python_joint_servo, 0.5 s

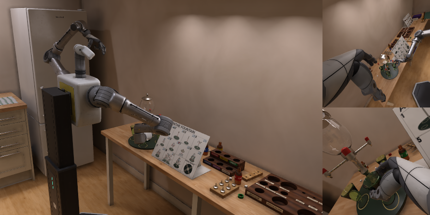R joints 51 41 -91 111 146 50 -1, 555 24 920, 24 91 -35, 97 -26 0, 47, tips 13 19 134, 26 84 136, 7 81 135, -11 46 60. L joints 14 106 51 115 138 -95 27, 343 354 1523, -9 -15 -98, -85 53 0, 99, tips 9 6 133, 26 -109 135, 7 -109 135, -11 -44 72. Torso joints 850. Base. Camera -669 -1614 1782, 62 72 -30, 76 -64 3
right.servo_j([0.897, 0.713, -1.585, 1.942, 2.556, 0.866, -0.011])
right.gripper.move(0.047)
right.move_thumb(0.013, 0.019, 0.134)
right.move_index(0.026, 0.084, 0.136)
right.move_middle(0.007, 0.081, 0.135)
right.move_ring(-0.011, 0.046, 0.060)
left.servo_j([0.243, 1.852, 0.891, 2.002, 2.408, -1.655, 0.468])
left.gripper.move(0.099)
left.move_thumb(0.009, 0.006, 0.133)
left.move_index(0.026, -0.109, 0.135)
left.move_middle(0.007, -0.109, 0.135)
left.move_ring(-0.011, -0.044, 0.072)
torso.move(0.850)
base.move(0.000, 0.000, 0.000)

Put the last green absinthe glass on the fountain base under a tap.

right.servo_j([0.895, 0.718, -1.585, 1.946, 2.553, 0.866, -0.011])
right.gripper.move(0.033)
right.move_thumb(0.013, 0.051, 0.125)
right.move_index(0.024, 0.068, 0.133)
right.move_middle(0.006, 0.066, 0.131)
left.move_thumb(0.009, 0.007, 0.133)
base.move(0.000, 0.000, -0.001)
